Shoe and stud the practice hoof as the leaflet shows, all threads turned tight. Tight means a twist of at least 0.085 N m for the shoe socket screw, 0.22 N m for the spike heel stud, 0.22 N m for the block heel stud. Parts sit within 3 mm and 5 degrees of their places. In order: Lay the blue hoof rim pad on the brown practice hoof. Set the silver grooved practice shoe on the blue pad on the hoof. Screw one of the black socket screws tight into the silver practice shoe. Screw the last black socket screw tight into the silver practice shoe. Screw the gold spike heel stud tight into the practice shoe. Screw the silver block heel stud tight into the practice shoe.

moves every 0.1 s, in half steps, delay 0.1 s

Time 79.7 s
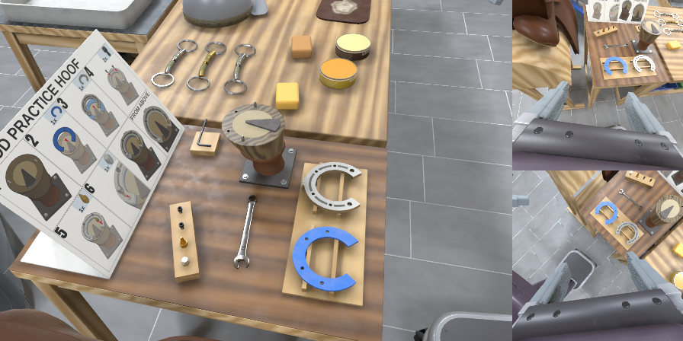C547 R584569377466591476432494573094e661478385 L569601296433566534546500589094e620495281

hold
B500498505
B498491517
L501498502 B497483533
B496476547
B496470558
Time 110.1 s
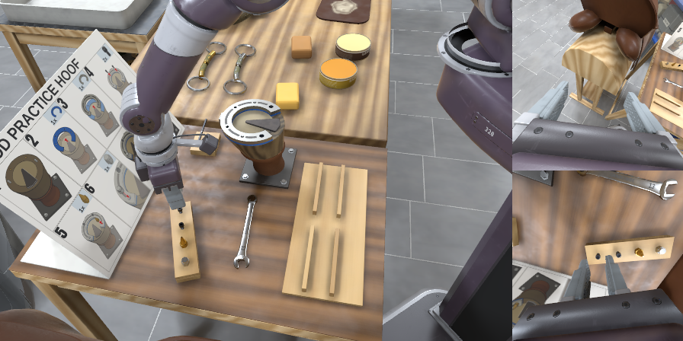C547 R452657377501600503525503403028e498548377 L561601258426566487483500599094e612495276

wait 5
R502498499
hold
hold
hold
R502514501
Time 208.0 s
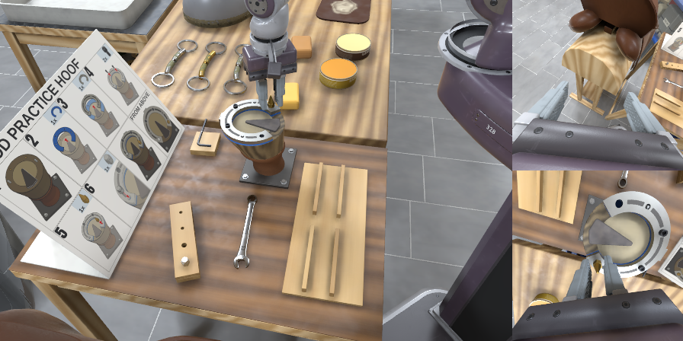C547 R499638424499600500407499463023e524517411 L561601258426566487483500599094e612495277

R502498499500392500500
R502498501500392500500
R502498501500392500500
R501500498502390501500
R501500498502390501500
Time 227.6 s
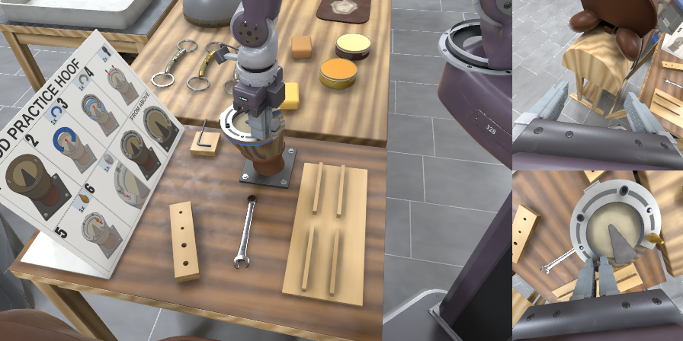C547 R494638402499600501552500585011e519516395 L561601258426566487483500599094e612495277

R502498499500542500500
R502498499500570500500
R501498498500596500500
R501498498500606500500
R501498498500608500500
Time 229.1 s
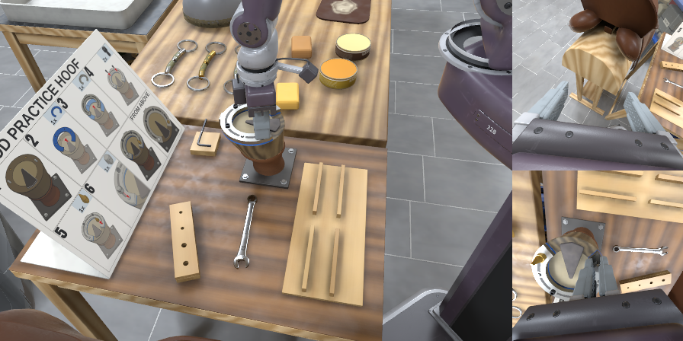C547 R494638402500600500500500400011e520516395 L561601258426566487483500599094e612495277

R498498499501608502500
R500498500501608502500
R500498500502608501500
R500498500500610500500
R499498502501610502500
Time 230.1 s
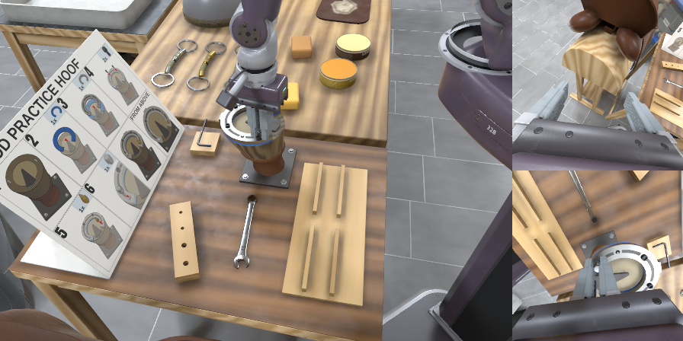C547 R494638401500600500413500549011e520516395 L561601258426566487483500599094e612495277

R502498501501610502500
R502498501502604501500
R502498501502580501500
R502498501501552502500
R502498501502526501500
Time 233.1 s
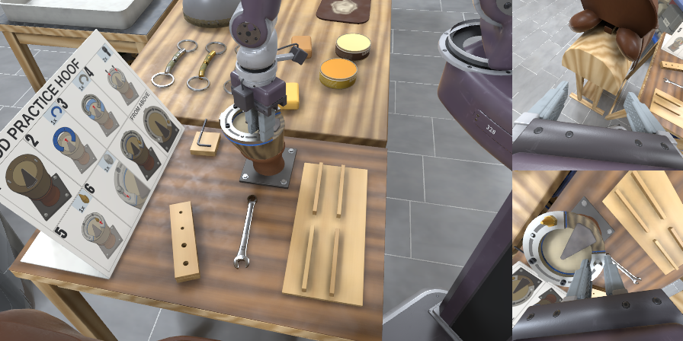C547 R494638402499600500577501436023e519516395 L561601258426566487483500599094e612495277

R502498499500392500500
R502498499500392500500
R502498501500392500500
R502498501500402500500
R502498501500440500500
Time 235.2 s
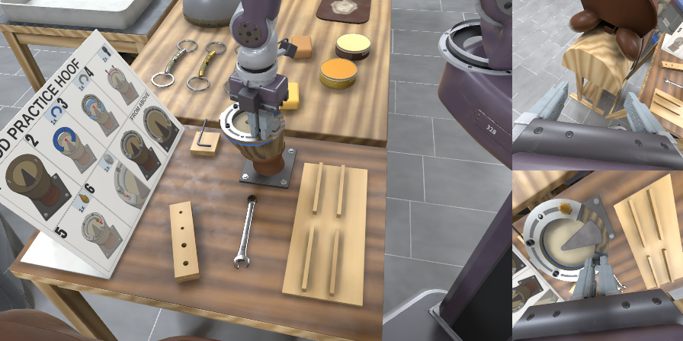C547 R494638402500600500582501443011e519516395 L561601258426566487483500599094e612495277

R502498501501608502500
R502498501502610501500
R502498501500610500500
R500498500502608501500
R500498500502608501500
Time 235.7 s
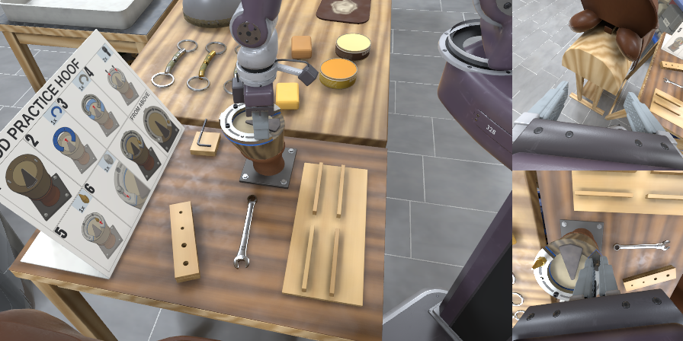C547 R494638402500600500492500400011e519516396 L561601258426566487483500599094e612495277

R500498500499610502500
R502498501499608502500
R502498501502608501500
R500498500502608501500
R500498500502608501500
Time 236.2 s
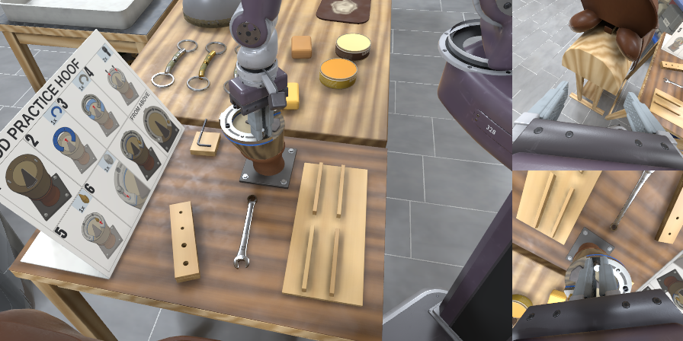C547 R494638402500600500410500456011e519516396 L561601258426566487483500599094e612495277

R500498500502608501500
R502498501502610501500
R502498501502610501500
R502498501502608501500
R500498500502608501500
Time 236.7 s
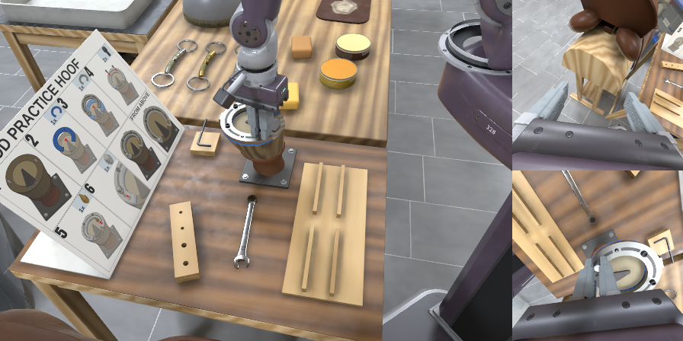C547 R494638402500600500417500556011e520516396 L561601258426566487483500599094e612495277

R500498500502608501500
R500498500502608501500
R500498500502582501500
R502498501502538501500
hold
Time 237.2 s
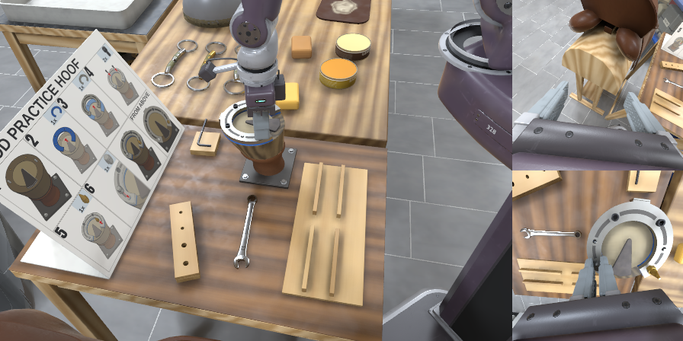C547 R494638402500600500498500600011e520516395 L561601258426566487483500599094e612495277

hold
R500498500502476501512
R500498500500448500500
R502498499500420500500
R504498501500400500500
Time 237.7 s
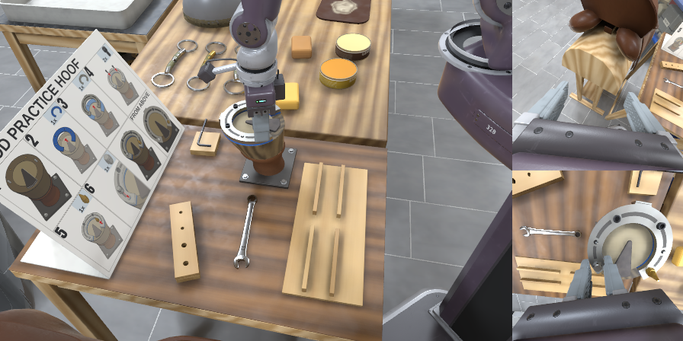C547 R494638402499600500483500598023e520516395 L561601258426566487483500599094e612495277

R502498501500392500500
R502498501500392500500
R502498499500392500500
R502498499500392500500
R502500501500392500500
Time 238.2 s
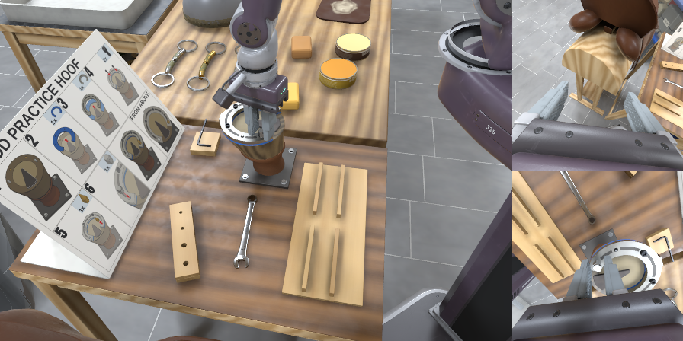C547 R494638402499600501408499539023e520516395 L561601258426566487483500599094e612495277

R502500501500392500500
R502498501500392500500
R502498499498390499500
R502498499499390498500
R502498501501392498500
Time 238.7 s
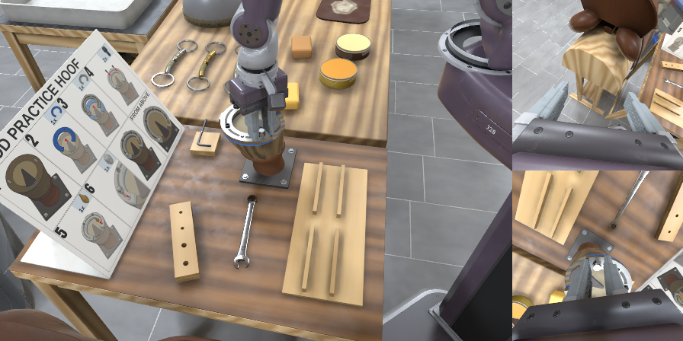C547 R494638402499600500420499440023e519516395 L561601258426566487483500599094e612495277

R502498501500392500500
R502498499500390500500
R502498499500392500500
R502498501500392500500
R502498501500390500500
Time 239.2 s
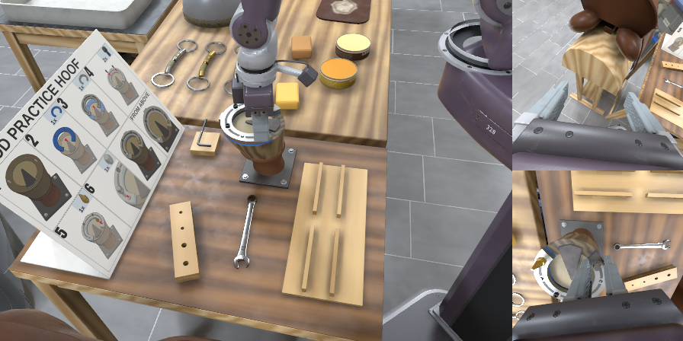C547 R494638401500600501512501401023e519516395 L561601258426566487483500599094e612495277

R502498501500394500500
R502498501500414500500
R502498501500438500500
R502498499500466500500
hold
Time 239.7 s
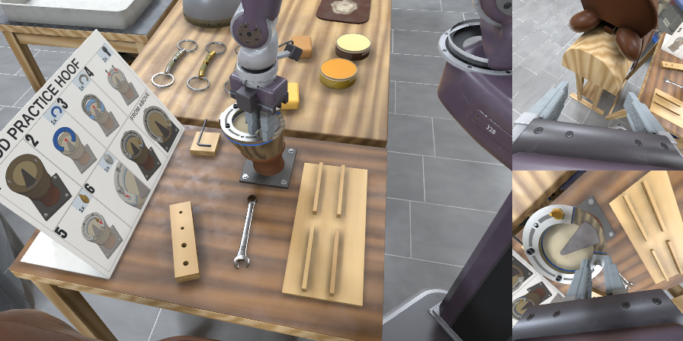C547 R494638402499600501583501445023e519516395 L561601258426566487483500599094e612495277

hold
hold
R500498500500500500476
hold
R502500501
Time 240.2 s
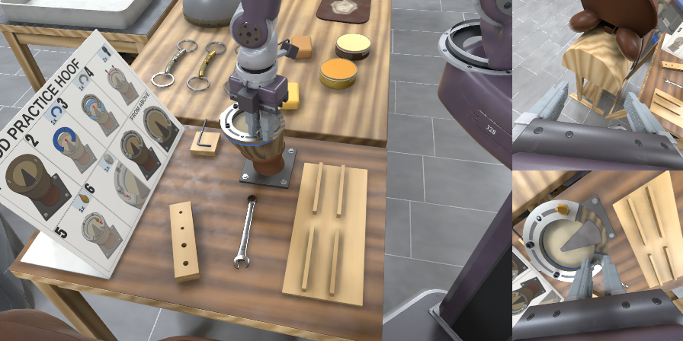C547 R494638401500600501586501449012e519516395 L561601258426566487483500599094e612495277

hold
R501500502500514500500
R502500501500538500500
R502500501500564500500
R502500501500588500500
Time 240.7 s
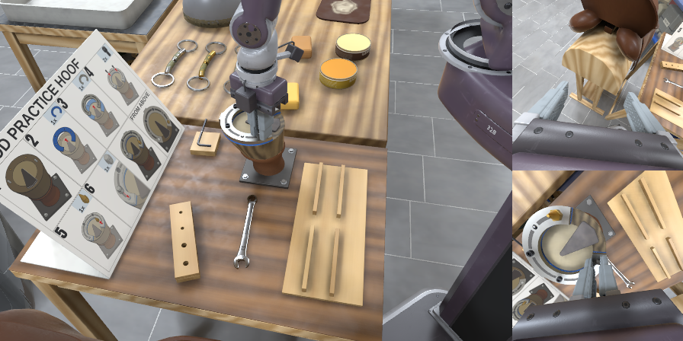C547 R494638402500600501574501433011e519516395 L561601258426566487483500599094e612495277

R502500501500604500500
R502500501502608501500
R502500501502608501500
R502500501499608502500
R502500501499610502500
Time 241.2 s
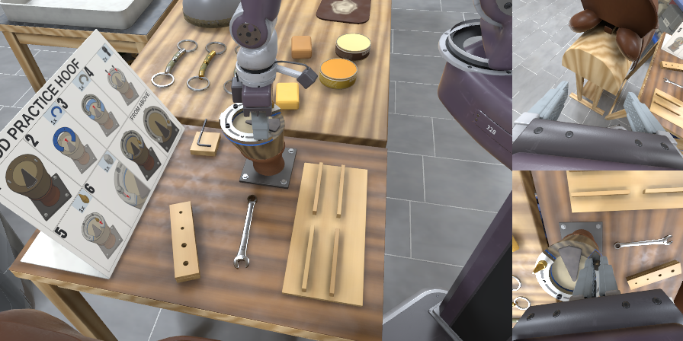C547 R494638402500600500485500401011e519516395 L561601258426566487483500599094e612495277

R502500501500610500500
R502500501500608500500
R502500501502608501500
R502500501502608501500
R502500501500608500500
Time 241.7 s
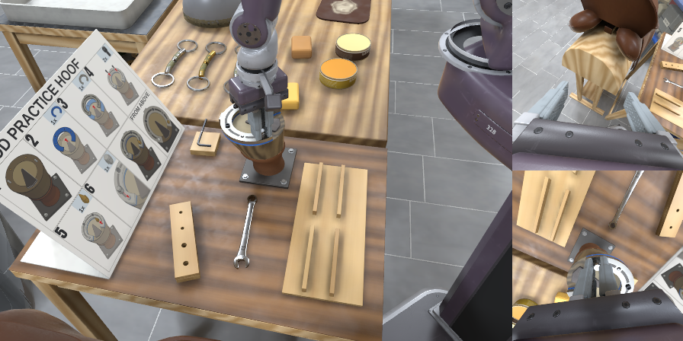C547 R494638402500600501407500464011e519516396 L561601258426566487483500599094e612495277

R502500501500608500500
R500500500502610501500
R500500500502610501500
R500500500501608502500
R500500500501608502500
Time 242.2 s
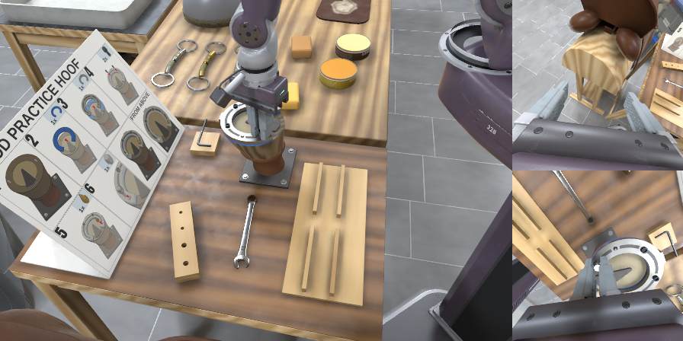C547 R494638402500600500422500563011e519516396 L561601258426566487483500599094e612495277

R500500500502608501500
R500500500502596501500
R500500500502576501500
R500500500502548501500
R500500500500520500500
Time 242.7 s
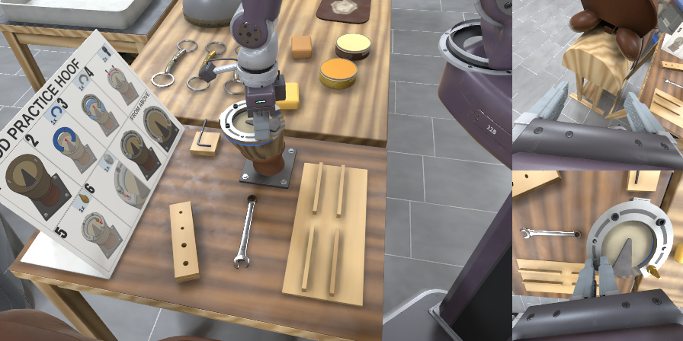C547 R494638402500600500497500600011e519516395 L561601258426566487483500599094e612495277

hold
hold
R500500500500476500512
R500500500500448500500
R500500500500422500500
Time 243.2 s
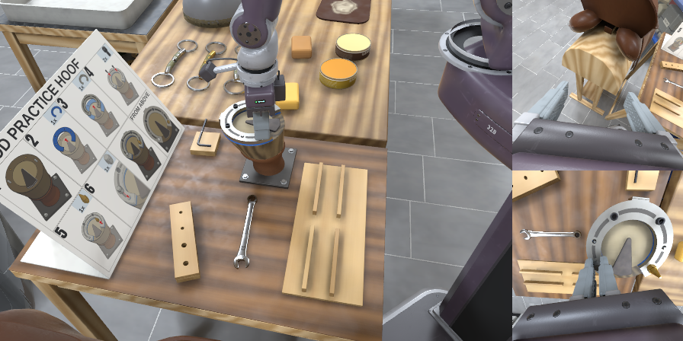C547 R494638402500600500489500599023e519516395 L561601258426566487483500599094e612495277

R502498501500402500500
R502498501500392500500
R502498501500392500500
R502498499498392499500
R502498499498390499500
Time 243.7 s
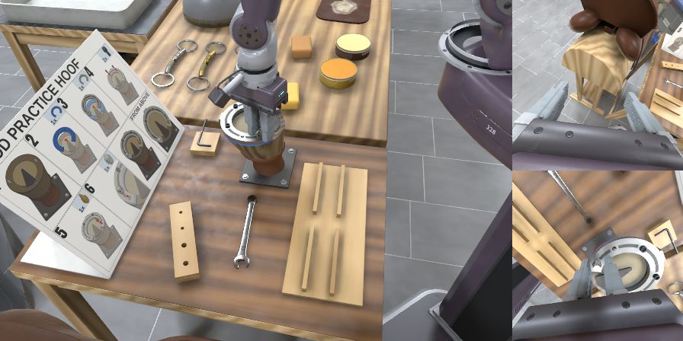C547 R494638402500600501412499548023e519516395 L561601258426566487483500599094e612495277

R502498501500392500500
R502498501500392500500
R502498499500390500500
R502498499500390500500
R502498501498392499500
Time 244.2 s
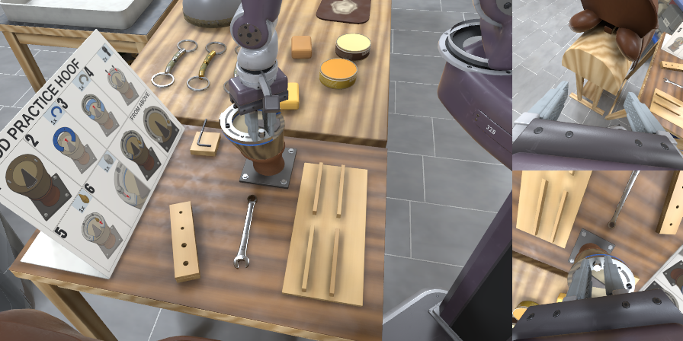C547 R494638402499600501414500448023e519516395 L561601258426566487483500599094e612495277

R502500501498392499500
R502500501500392500500
R502498501500392500500
R502498499500392500500
R502498499500392500500
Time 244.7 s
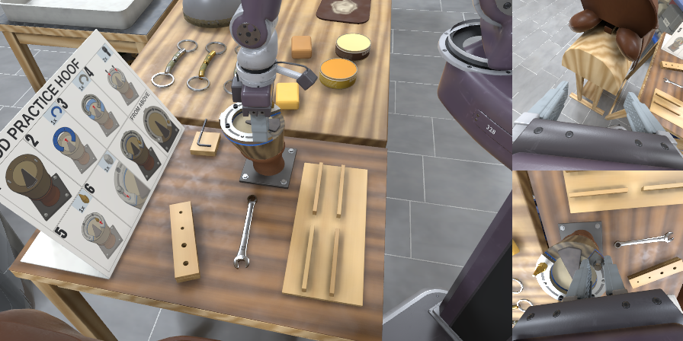C547 R494638402499600500501500400023e519516396 L561601258426566487483500599094e612495277

R502498501500392500500
R502498501500394500500
R502498501500412500500
R502498499500436500500
R502498499500466500500
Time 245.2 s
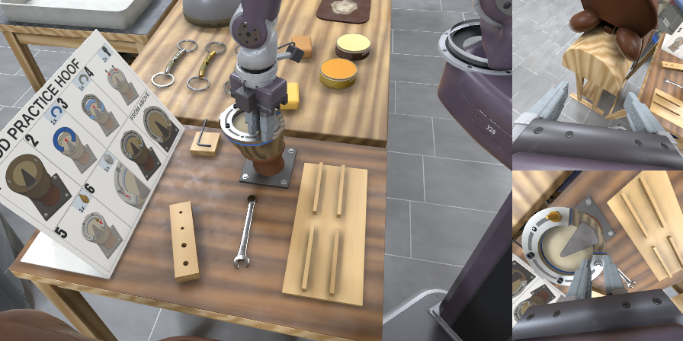C547 R494638402499600500581500441023e519516396 L561601258426566487483500599094e612495277

hold
hold
R502498501502502501476
hold
R502498501500500500500
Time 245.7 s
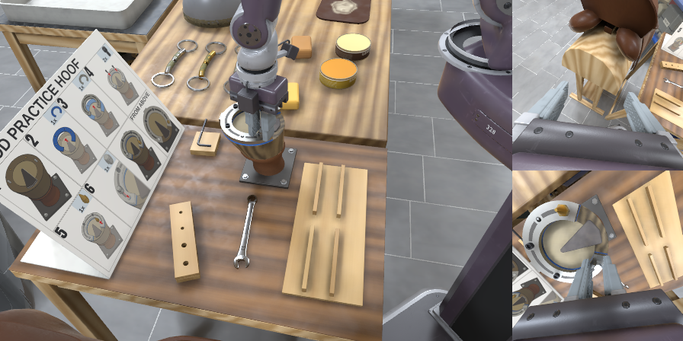C547 R494638402500600501586501448012e519516395 L561601258426566487483500599094e612495277

hold
R502498501500502500500
R502498501500516500500
R502498501500536500500
R502498501499568502500
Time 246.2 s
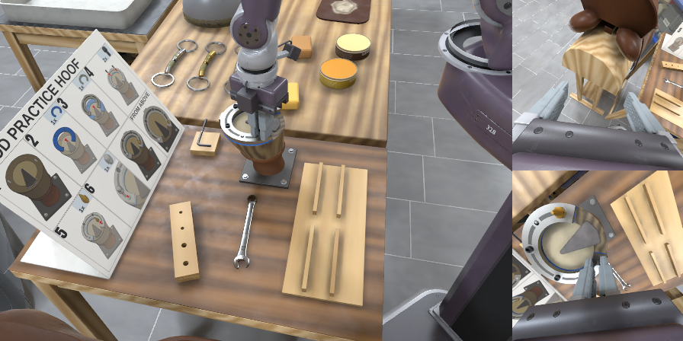C547 R494638402500600501581501441011e519516395 L561601258426566487483500599094e612495277

R502498501499594502500
R502498501500606500500
R502498501500610500500
R502498501500610500500
R502498501500608500500
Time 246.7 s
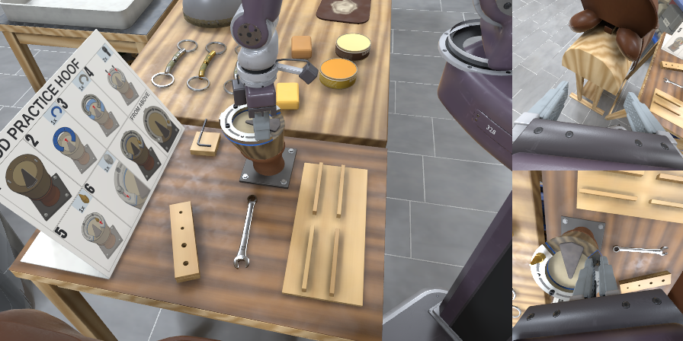C547 R494638402499600500501500400011e519516396 L561601258426566487483500599094e612495277

R502498501502608501500
R502498501502608501500
R502498501500608500500
R502498501500608500500
R502498501502608501500
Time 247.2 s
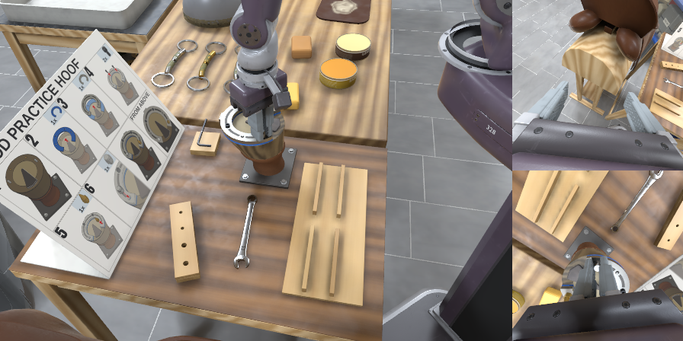C547 R494638402500600500414500448011e519516396 L561601258426566487483500599094e612495277

R502498501502610501500
R502498501500608500500
R502498501499608502500
R502498501502610501500
R502498501502604501500
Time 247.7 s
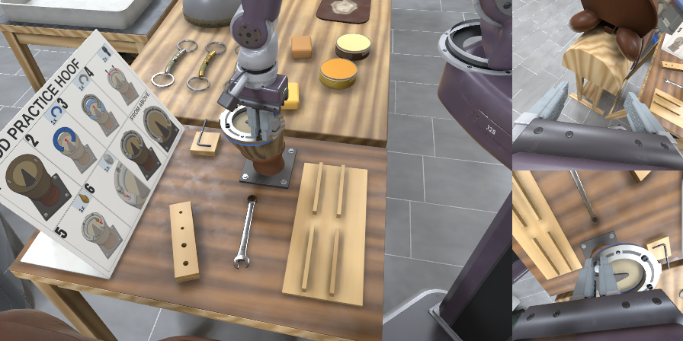C547 R494638402500600500412500548011e519516396 L561601258426566487483500599094e612495277

R502498501502578501500
R502498501502550501500
R502498501502526501500
hold
R502498501500500500500
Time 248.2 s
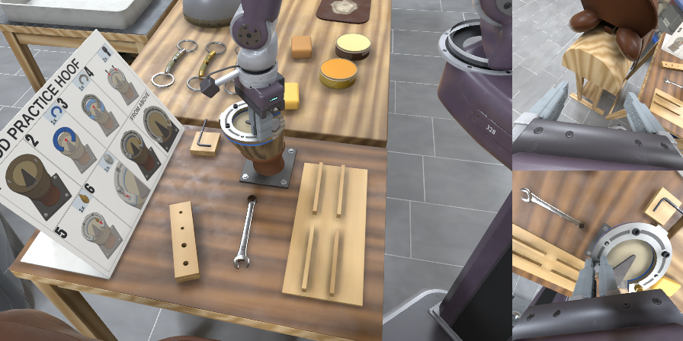C547 R494638402500600501448499585011e519516395 L561601258426566487483500599094e612495277

hold
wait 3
R502498501500508500500
R502498501500514500500
hold
R502498501500506500500
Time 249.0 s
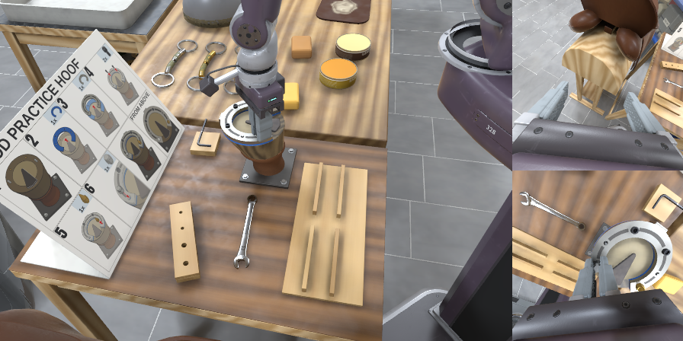C547 R494638402500600500452500588011e519516395 L561601258426566487483500599094e612495277

hold
hold
R502498501500502500516
hold
hold
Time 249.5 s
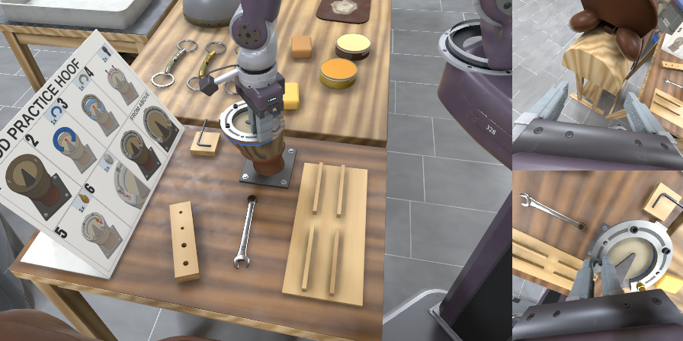C547 R494638402500600500453500588027e519516395 L561601258426566487483500599094e612495277

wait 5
R502498499
hold
R502498499
hold
hold
R502476499500500500522
R504454499
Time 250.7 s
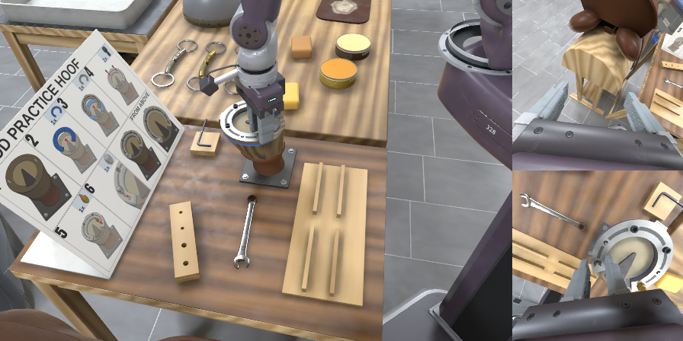C547 R494638401500600500453500588027e519516395 L561601258426566487483500599094e612495277

R518434497
R533422493
R554426487
R570438481500500500500
R577444481
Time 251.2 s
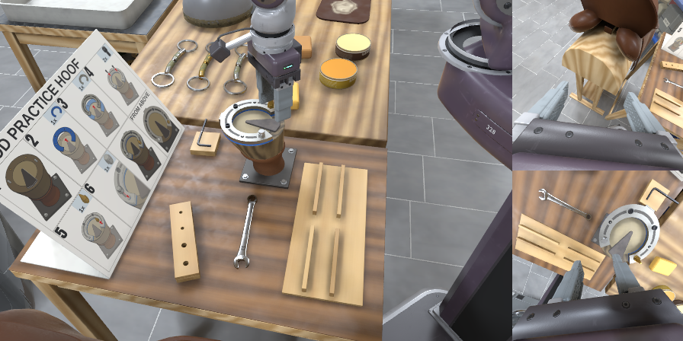C547 R503619399499600501453499588049e531502392 L561601258426566487483500599094e612495277

R574448482
R560458486
R543470490
R523484494
hold
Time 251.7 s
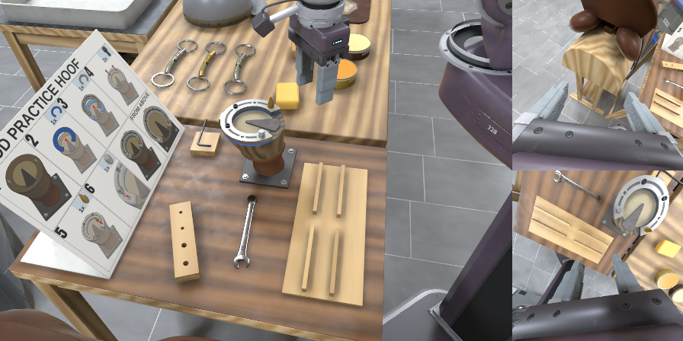C547 R518608395499600501453499588049e549490388 L561601258426566487483500599094e612495277

hold
hold
hold
hold
hold
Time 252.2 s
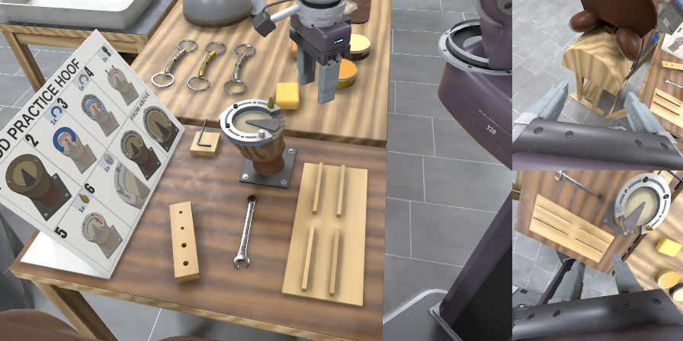C547 R518608395500600500453499588049e550489388 L561601258426566487483500599094e612495277

hold
hold
hold
hold
hold
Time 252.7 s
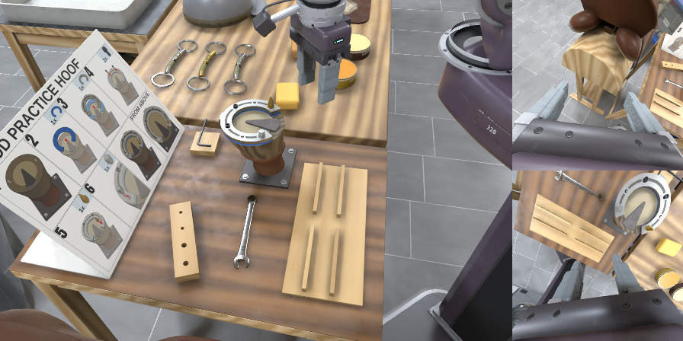C547 R518608395500600500453499588049e550489388 L561601258426566487483500599094e612495277

done
